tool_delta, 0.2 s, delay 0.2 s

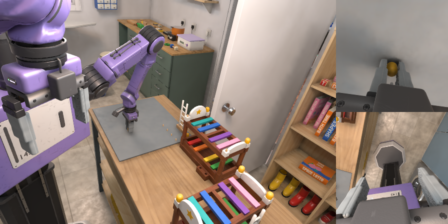R -167 249 306, 0 100 0, -50 0 -87, 94. L -141 765 987, 0 100 0, 52 0 -85, 20. Base. Camera 793, 5 54 84, 100 -10 0

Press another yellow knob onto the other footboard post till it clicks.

R500500500 L525561456500500500491 B500500500
